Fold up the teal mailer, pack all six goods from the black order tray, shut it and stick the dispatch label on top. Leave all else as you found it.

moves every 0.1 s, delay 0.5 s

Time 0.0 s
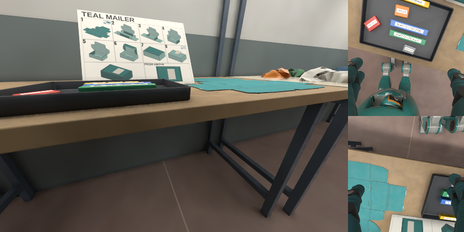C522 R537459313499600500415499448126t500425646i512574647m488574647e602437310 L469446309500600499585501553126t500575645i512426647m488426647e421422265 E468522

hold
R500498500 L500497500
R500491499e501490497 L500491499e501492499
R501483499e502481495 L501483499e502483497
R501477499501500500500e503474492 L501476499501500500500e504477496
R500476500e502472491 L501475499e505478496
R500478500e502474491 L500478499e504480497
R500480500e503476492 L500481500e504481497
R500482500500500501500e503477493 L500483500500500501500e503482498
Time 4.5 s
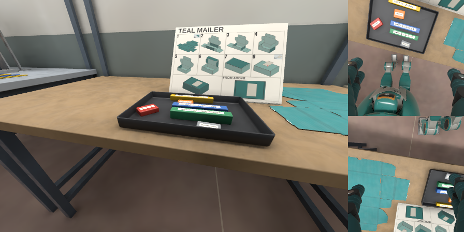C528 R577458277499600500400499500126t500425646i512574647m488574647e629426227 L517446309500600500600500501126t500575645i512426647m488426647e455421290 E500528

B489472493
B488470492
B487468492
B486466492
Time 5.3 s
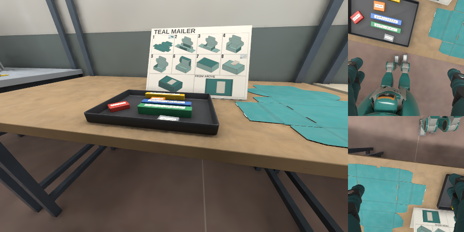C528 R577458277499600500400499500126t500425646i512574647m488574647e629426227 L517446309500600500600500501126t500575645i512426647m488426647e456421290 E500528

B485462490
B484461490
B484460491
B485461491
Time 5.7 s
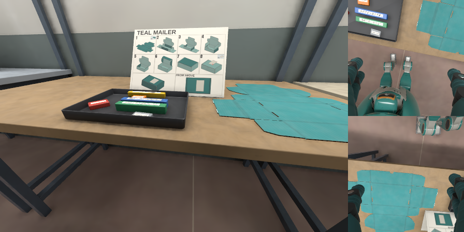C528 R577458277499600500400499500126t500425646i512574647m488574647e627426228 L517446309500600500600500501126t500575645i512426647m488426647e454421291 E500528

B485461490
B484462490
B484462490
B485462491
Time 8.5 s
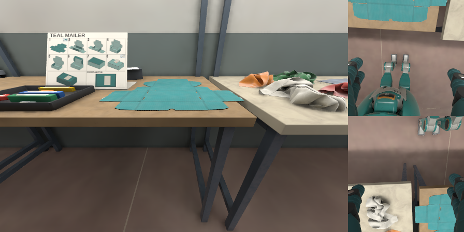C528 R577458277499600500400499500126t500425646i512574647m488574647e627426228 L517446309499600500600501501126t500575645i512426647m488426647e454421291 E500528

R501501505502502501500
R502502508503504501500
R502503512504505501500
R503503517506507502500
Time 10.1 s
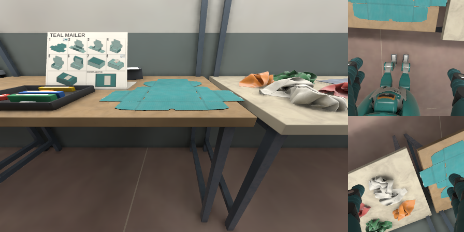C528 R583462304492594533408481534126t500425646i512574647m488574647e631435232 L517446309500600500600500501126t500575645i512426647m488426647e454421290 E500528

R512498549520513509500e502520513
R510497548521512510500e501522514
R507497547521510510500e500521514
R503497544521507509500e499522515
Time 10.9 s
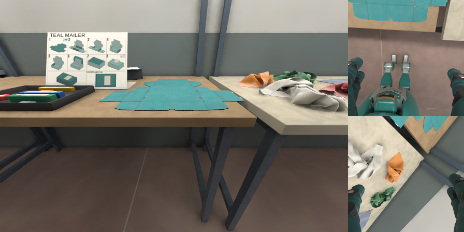C528 R596461350496559581442433546126t500425646i512574647m488574647e634454244 L517446309500600500600500501126t500575645i512426647m488426647e454421291 E500528

R469501527518492506500e491521519
R464500523517490505500e490520519
R464499520516488504500e488518520
R465499518514488501500e487514520
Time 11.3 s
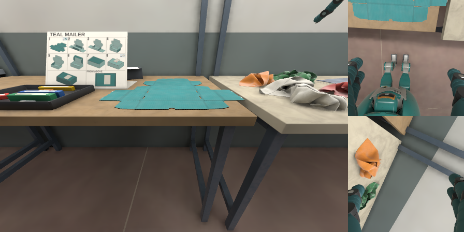C528 R595459366496535594454416529126t500425646i512574647m488574647e633461250 L517445310499600500600501501126t500575645i512426647m488426647e454421291 E500528

R467498516513488498500e487510519
R467501514511488496500e486508520
R466506513508487494500e486506519
R465511512506487493500e485504519
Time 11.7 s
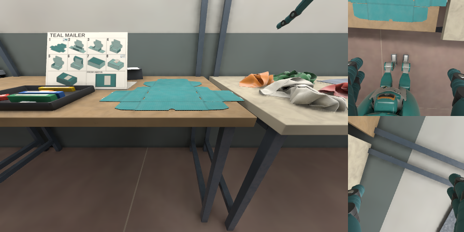C528 R580458380481504598462408496126t500425646i512574647m488574647e627472260 L517446309499600500600501501126t500575645i512426647m488426647e454421290 E500528

R464517510503487491500
R463523508500486488500
R464529507498487486500e484499517
R467534506496488485500e483499517
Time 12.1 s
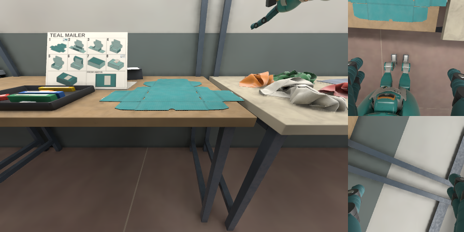C528 R565458387464488592461412473126t500425646i512574647m488574647e621476269 L517446309499600500600501501126t500575645i512426647m488426647e454421291 E500528

R471538505494489484500e483499516
R476541505493491482500e483497516
R481543505491493481500e483495515
R486543505490495481500e483494515
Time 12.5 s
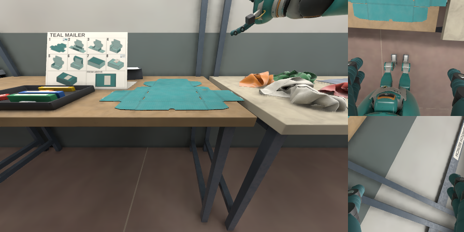C528 R550464391446490584457418462126t500425646i512574647m488574647e616477275 L517446309499600500600501501126t500575645i512426647m488426647e454421290 E500528

R493541506491497480500e483494514
R499540506491499480500e484494512
R504536506491502480500e484493512
R509533507492503481500e484493511
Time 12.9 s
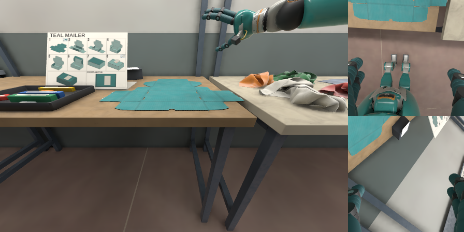C528 R537482393433511573444427460126t500425646i512574647m488574647e608477282 L517446309499600500600501501126t500575645i512426647m488426647e454421290 E500528

R513527507493504481500e485493510
R516524507493506481500e485493509
R518519508495507483500e486494508
R519513508496507484500e487494507
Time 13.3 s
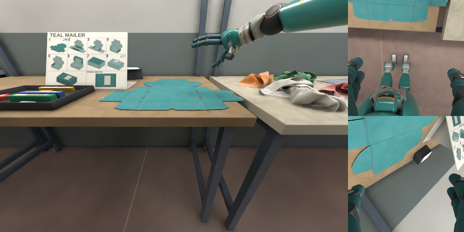C528 R533503395439544566424443467126t500425646i512574647m488574647e599474290 L517446309499600500600501501126t500575645i512426647m488426647e454421290 E500528

R519510507497507485500
R519508506498507487500
R519503506499507488500
R516502505499506489500
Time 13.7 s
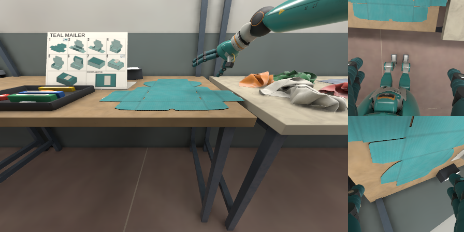C528 R539516398459565563409464478126t500425646i512574647m488574647e592472293 L517446309499600500600501501126t500575645i512426647m488426647e454421290 E500528

R514500505500505490500
R513499505500505492500
R510498503500504494500
R507499502500503496500
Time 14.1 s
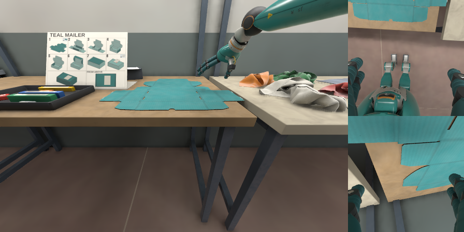C528 R547520401478574564403481488126t500425646i512574647m488574647e589470295 L517446309499600500600501501126t500575645i512426647m488426647e454421290 E500528

R505499501500502497500
hold
hold
hold
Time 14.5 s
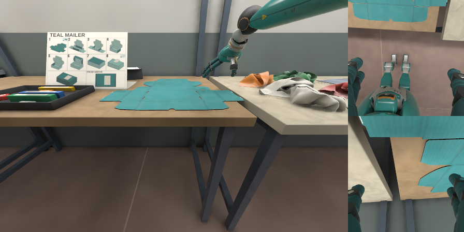C528 R555520403495577564400496497126t500425646i512574647m488574647e585467297 L517446309500600500600500501126t500575645i512426647m488426647e454421290 E500528

Rt500507500i500493500m500493500 L494507509502500500500t500495500i500505500m500505500e490497500
Rt500512500i500488500m500488500 L487515518504500500500t500491500i500509500m500509500e480496501
Rt500511500i500489500m500489500e500504500 L480520526506500499500t500488500i500512500m500512500e471494500
R500500501t500509499i500490499m500490499 L476525532507500499500t500490500i500511500m500511500e468494499
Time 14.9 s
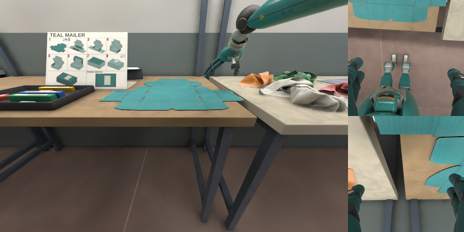C528 R557520404500577564400500499126t500425646i512574647m488574647e584467297 L517446309500600500600500501126t500575645i512426647m488426647e454421291 E500528

Rt500507500i500489500m500489500 L474527534508500499500t500492500i500511500m500511500e469501502
Rt500506500i500489500m500489500 L475527534508500499500t500494500i500511500m500511500
R500500500t500506500i500488500m500488500 L474528535508500499500t500494500i500511500m500511500
Rt500507500i500489500m500489500 L474528534508500499500t500494500i500511500m500511500
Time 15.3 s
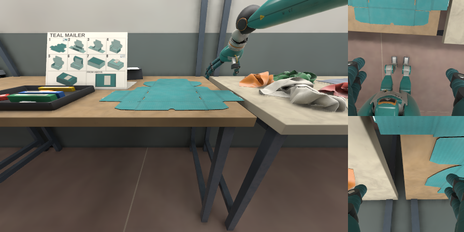C528 R557520404500577564400500499119t500431646i512567647m488567647e584467297 L514449313499600503600501501123t500571646i512431647m488431647e449420291 E500528

Rt500507500i500489500m500489500 L474528534508500499500t500493500i500511500m500511500
Rt500508500i500488500m500488500 L475527534508499499500t500492500i500511500m500511500
Rt500508500i500488500m500488500 L475527535508499499500t500492500i500512500m500512500
Rt500509500i500488500m500488500 L474528534508500499500t500491500i500512500m500512500
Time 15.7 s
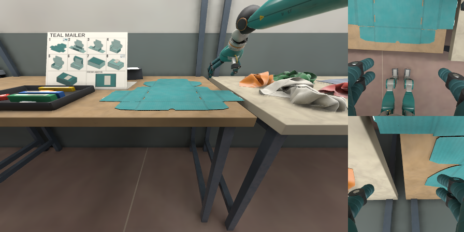C528 R557520404500577564400500499093t500442646i512552647m488552647e584468297 L502462330501599515600499501095t500558646i512446647m488446647e434423293 E500528

Rt500509500i500495500m500495500 L474528533508500499500t500491500i500511500m500511500
Rt500509500i500495500m500495500 L475528534508500499500t500491500i500505500m500505500
Rt500511500i500496500m500496500 L475528534508500499500t500490500i500505500m500505500
Rt500504500i500499500m500499500 L474529534508500499500t500488500
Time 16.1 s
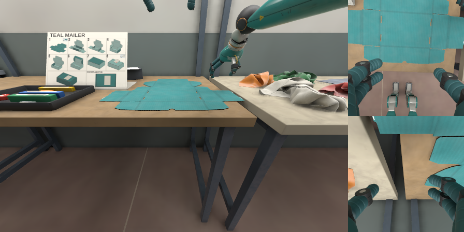C528 R557520404500577564400500499074t500449646i512541647m488541647e584468297 L492473343502597525600497502077t500552646i512457647m488457647e426428294 E500528

Rt500508498i500492498m500492498 L474528534508500499500t500497499i500505499m500505499e488517501
Rt500504500i500499500m500499500 L474529534508499499500t500488497i500511497m500511497e489517500
Rt500507499i500495499m500495499 L475528533508499499500t500496499i500502499m500502499e492518501
Rt500515497i500490498m500490498 L474528534508500499500t500488498i500506499m500506499
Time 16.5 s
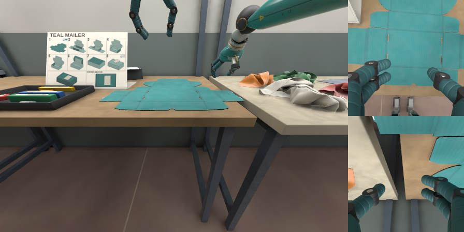C528 R557520404500577564400500499054t500460646i512532647m488532647e584468297 L480486358504593536600496501055t500541646i512469647m488469647e418436295 E500528

Rt500501500i500502500m500502500 L475528534508500499500t500502501i500494501m500494501
Ri500504501m500504501 L475529534508500499500i500495501m500495501
L476528532508500499500
L477526530508500499500t500502501
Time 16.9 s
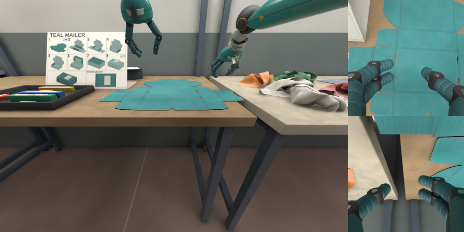C528 R557520404500577564400500500040t500469645i512526646m488526646e584468297 L468500376505588548600494501035t500529645i512477645m488477645e412447296 E500528

L481521525506500499500
L487515518505500499500
L493507509
L498503503
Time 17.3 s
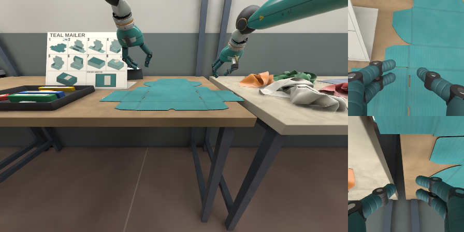C528 R557520404500577564400500499034t500474645i512525646m488525646e584468297 L458511389506582556600492501035t500527645i512475646m488475646e411454297 E500528

hold
hold
R499513498 L500512498
R498526497 L499525496500499500500
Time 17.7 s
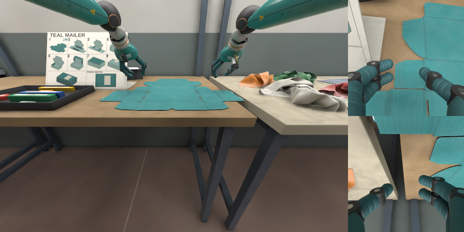C528 R557520404500577564400500499039t500471645i512528647m488528647e584468297 L449520401507576564600491500040t500529646i512472646m488472646e412463298 E500528

R497531496 L499530495
R497526495 L500526495
R495520491 L500520491
R494512486 L500513486
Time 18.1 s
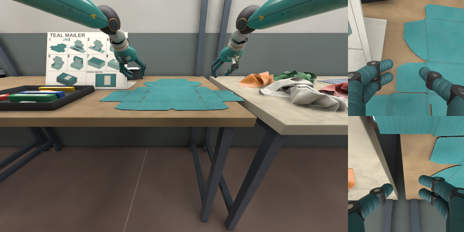C528 R557520404500577564400500499039t500471645i512528647m488528647e584468297 L449520401507576564600491500040t500529646i512472646m488472646e413463298 E500528

R493505478 L497505479
R492505470500500500500 L495505471m500499501
R491505465i500502501 L492505466m500498501e471490487
R490505463i500503501 L490504464499500500500
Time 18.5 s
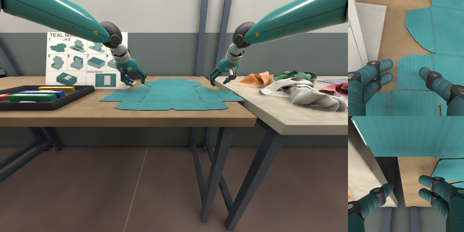C528 R556531402500577564400500500039t500471645i512528647m488528647e584473297 L448531399506576564600491501040t500529646i512472646m488472646e412468297 E500528

R490505461i500504501e519495490 L490504463m500497501
R490505461i500505501 L490504462m500496502
R490505461i500506501 L490504463
R490505461 L490504463499500499500
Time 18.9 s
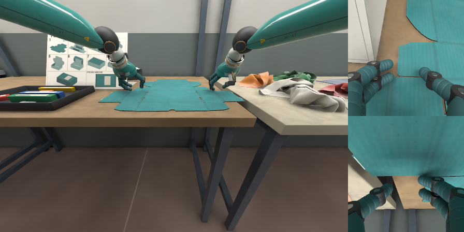C528 R552534394500576565400500500038t500471645i512526646m488528647e591474294 L448534391506576565600491501039t500529646i512472646m488474646e404468294 E500528

R490505461499500500500i500507502e512508490 L490504463m500496501
R489504462i500507502e511515489 L490504463
R491504467i500507502e508518491 L492504467
R493504474i500507502e505517493 L494504475
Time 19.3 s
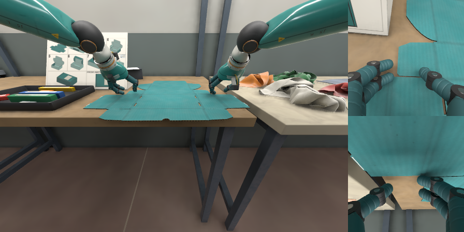C528 R548533378500576565400500500038t500471645i512525646m488528647e600471289 L444534375506576565600492500039t500529646i512472646m488474646e392464287 E500528

R496504484i500507502 L496505485m500499500
hold
Lm500501500
Ri500507501
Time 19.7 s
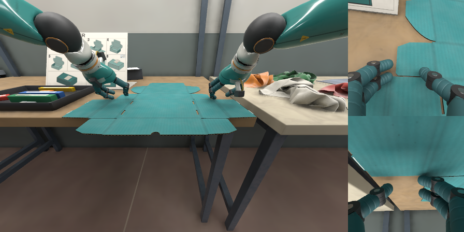C528 R544534361499576565400499500039t500471645i512526646m488528647e606475284 L440534359506576565600492500040t500529646i512472646m488471647e382462279 E500528

R499503500 L500502499
R499496504 L500492499
R498488510498500501500 L502481497499500500500m500502501
R497485518497502507500i500504501 L510478486498500502500m500502500e500484499
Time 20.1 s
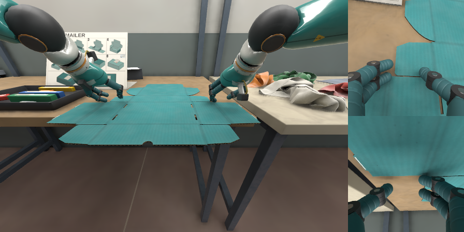C528 R542533354500576565400499500039t500471645i512527647m488528647e608478282 L438534352506576565600492500041t500529646i512472646m488470647e378461275 E500528

R497488522494503514500i500497499 L519485471495501503500e504486503
R496494522492504518500i500495499 L525494462494501504500e507492507
R496497521492504519500i500495499 L526499459494501504500e512497511
R495498521493504520500 L527500458494501504500
R495500520492504520500i500498500 L527501457493501505500
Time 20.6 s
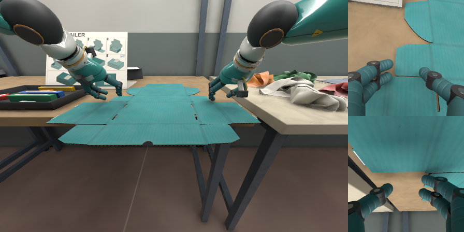C528 R542531356499577564400499500042t500471645i512533647m488528647e607477283 L439530351506576564600492500040t500529646i512472646m488471647e378459275 E500528

R494500520492504520500 L527500457493501505500
R495499520492504520500 L527500458493500504500
R495500520492504520500 L527501458493500504500e530500523
R495500520492504519500 L525502460493501504500e534500522
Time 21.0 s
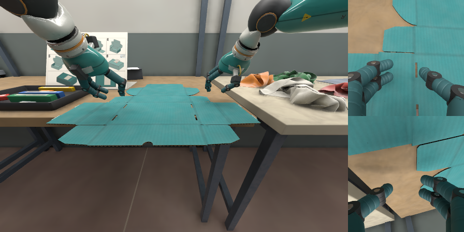C528 R540528365483581556404475507041t500471645i512530647m488528647e606476284 L448526336503581558600497499040t500529646i512472646m488472647e381455277 E500528

R495500519492504519500 L522506465494501504500e532504520
R494499519493504519500 L517510473496501503500
R492503515494504516500 L510517484497500502500
R490505511495503511500 L504523493
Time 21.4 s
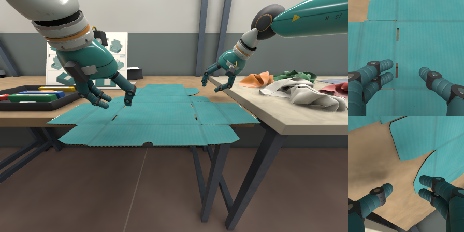C528 R536527375458578547419445519040t500471645i512528647m488528647e602481286 L461526314497587549600505498040t500529646i512472646m488472647e393456288 E500528

R488507507498501506500 L501523498
R486508503 L500520499
R483506500 L500512500
R479503499 L500505500
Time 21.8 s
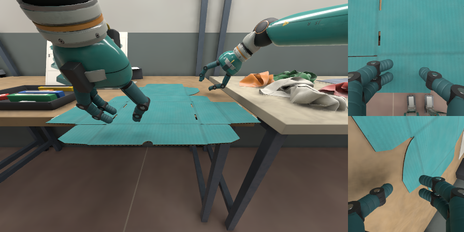C528 R534526384440568541439427531040t500471645i512528647m488528647e594487290 L469529301493590543599510496040t500529646i512472646m488472647e405459295 E500528

R476499500
R475499500
R477499500
R482499500 Lt500501500
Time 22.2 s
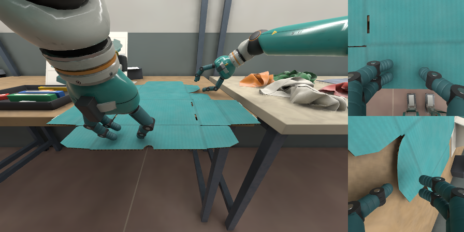C528 R528529386435564540445423534040t500471645i512528647m488528647e588489292 L470538300492591542599510496039t500529646i512472646m488472647e406465295 E500528

R490500500
R497500500
hold
hold
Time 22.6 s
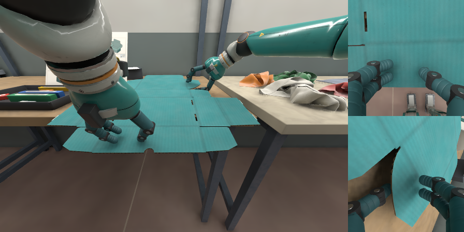C528 R517529386435564540445423534040t500471645i512528647m488528647e583489294 L470539300492591542599510496039t500529646i512472646m488472647e406466295 E500528

L499487505504500500500
L498476512510499501500t500501500
L498479520517498503500
L498489527523497505500e520498508
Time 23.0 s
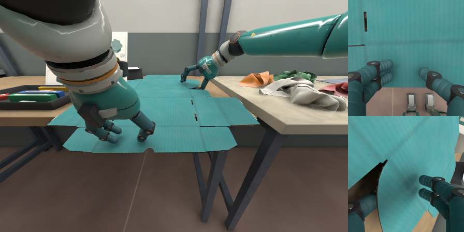C528 R514529386435564540445424534040t500471645i512528647m488528647e582489294 L470539300492591542599510496039t500529646i512472646m488472647e406466295 E500528

L499497531527496505500e532496511
L500501531528496505500t500499500e541492512
L500502531527496505500e546493511
L499503530525496505500e545498508
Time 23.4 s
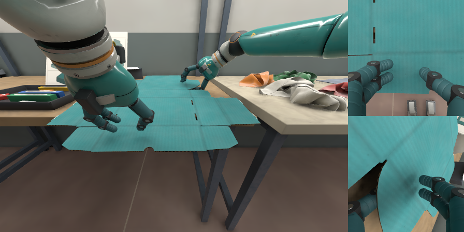C528 R514529386435564540445423534040t500471645i512528647m488528647e582489294 L469532304491586551599512498040t500529646i512472646m488472647e406463295 E500528

L499509524520497504500e539506505
R500498500501499500500t500501501 L500514516514498502500e532509502
R500496498503494499500 L500519508508499501500e526510501
R499492495507489497500 L500520502e520508500
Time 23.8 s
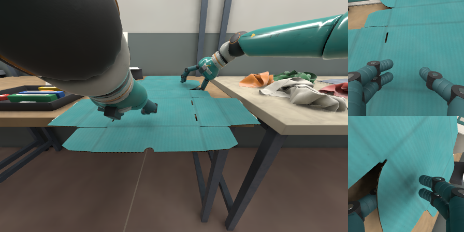C528 R514529386435564540445423534040t500471645i512528647m488528647e582489294 L468531318481558579598519509040t500529646i512472646m488472647e419461300 E500528

R499490493511483496500 L499516499t500502500e510506500
R500487493513479495500
R499487492514478495500t500502499 Lt500504501
R499486491515478495500 Lt500505501
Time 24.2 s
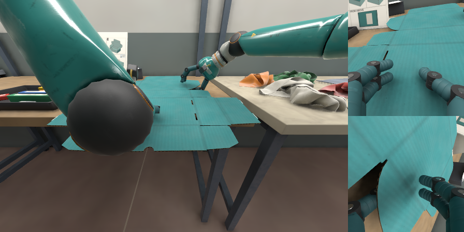C528 R514529386434564540444423532040t500471646i512528647m488528647e582489294 L468534328475533591596520519039t500528645i512472646m488472647e436462302 E500528

R500486488516477495500
R500487486516478495500t500503499 Lt500506502
R500488485516479496500
R500489483517478496500t500504499 Lt500507502m500502500
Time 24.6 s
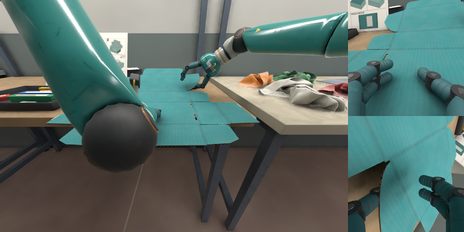C528 R513525382429562533435424502041t500470647i512528647m488528647e583489294 L468536329475529592596519520037t500526645i512472646m488471647e442464302 E500528

R500491482517478497500 L498512499
R500493481516478497500 Lt500508502
R500494479516478498500t500505499
R500496477517478499500 Lt500509502
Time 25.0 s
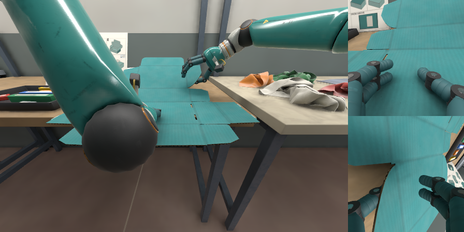C528 R513518375423560523437435458041t500469646i512528647m488528647e586488293 L468535329475529593596519520037t500526645i512472646m488471647e442464302 E500528

R500500476517479499500t500506498 Lt500510502m500503500
R500502475518480499500
R499506474519481499500 Lt500511502
R498510473520481499500t500505499
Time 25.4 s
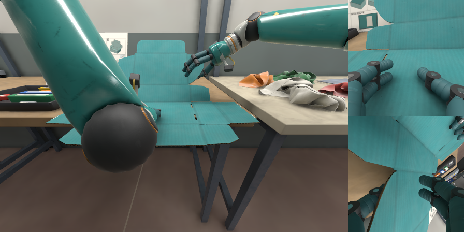C528 R514514368420559514451451428042t500469646i512528647m488528647e589488292 L468535329475529593596519520037t500526645i512472646m488471647e442464302 E500528

R498513475520481499500 Lt500511502
R498517477519481499500t500504500 Lt500512502
R500520478518481500500
R503522478516482500500
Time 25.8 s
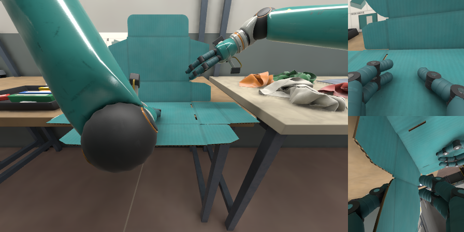C528 R514514355418557506479480404039t500471645i512528647m488528647e596492287 L468535329476529593596519519038t500527645i512472646m488472647e442464303 E500528

R503521478510486500500t500503500 Lt500512503
R502518480504491500500t500502500
R501512489 Lt500513502
R500507496 Lt500513502
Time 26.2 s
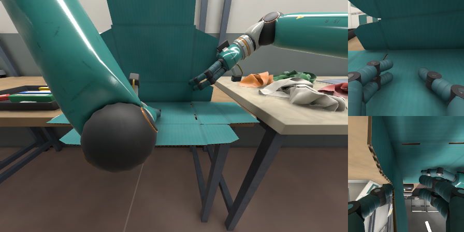C528 R514518346418557502503507400038t500472645i512528647m488528647e599496283 L468535329475529593596519520038t500527645i512472646m488472647e442464303 E500528

hold
Lt500514502m500502499
R499504502
R498497511497504499500
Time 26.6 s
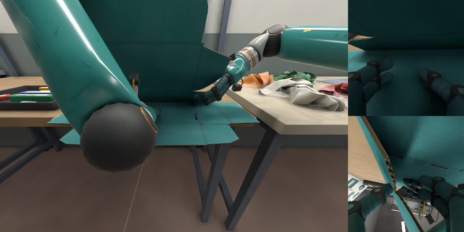C528 R515525337418557495520522405040t500470646i512528647m488528647e603501277 L468535329476529593596519519038t500528645i512472646m488472647e442464303 E500528

R497489521495508499500
R497485526489514500500t500503500 Lt500514502
R497484525483518500500
R498485524479518500500
R500486525479518500500t500501500 Lm500501500
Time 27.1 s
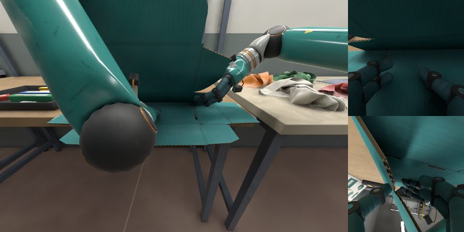C528 R515525337418557495521522405041t500470646i512528647m488528647e603501277 L468535329476529593596519519038t500528645i512472646m488472647e442464303 E500528

R501490526479519500500
R502494526480519500500t500499500 L500511499
R504498527481519501500 L500500495e507488500
R510500526482519501500t500498500 L500489491495498499500t500515502i500498500m500499500e513473499
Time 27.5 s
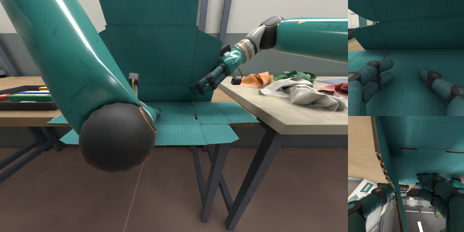C528 R514519346418557502502506400037t500473645i512528647m488528647e600497282 L468535329476529593596519519039t500528645i512472646m488472646e441463303 E500528

R527502518487515500500t500498500 L503483487495494492500e514469497
R540502506494507498500t500496500i500503500m500503500 L505484483494488484500t500500499m500498500e510472496
R531502490504495495500 L506491482494485480500t500486497i500505499m500504499e506479497
R514501477512485492500t500496500i500503500m500504500 L506496483494485479500t500495498i500498500m500497500e501483498
